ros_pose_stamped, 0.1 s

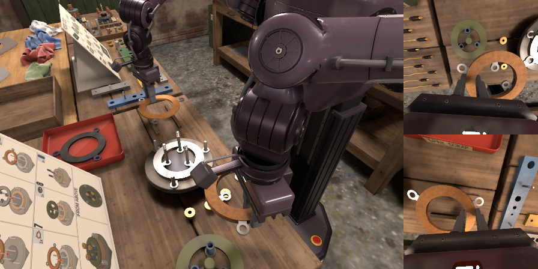R 433 -320 74, 0 0 -100, 21 -98 0, 21. L 410 256 151, 0 0 -100, -20 -98 0, 22. Base. Camera 574 424 537, -30 -68 -66, -90 44 -5
right_pose: {position: {x: 0.4333, y: -0.3199, z: 0.0735}, orientation: {x: 0.994, y: 0.107, z: 0.001, w: 0.000}}
right_gripper: {position: 0.0213}
left_pose: {position: {x: 0.4105, y: 0.2562, z: 0.1508}, orientation: {x: -0.995, y: 0.101, z: 0.000, w: 0.001}}
left_gripper: {position: 0.0216}
base: {forward: 0.0000, left: 0.0000, turn_left: 0.000}

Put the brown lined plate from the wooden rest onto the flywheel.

right_pose: {position: {x: 0.4378, y: -0.2840, z: 0.1037}, orientation: {x: 0.995, y: 0.103, z: -0.003, w: -0.003}}
right_gripper: {position: 0.0003}
left_pose: {position: {x: 0.4105, y: 0.2561, z: 0.1526}, orientation: {x: -0.995, y: 0.101, z: 0.000, w: -0.006}}
left_gripper: {position: 0.0003}
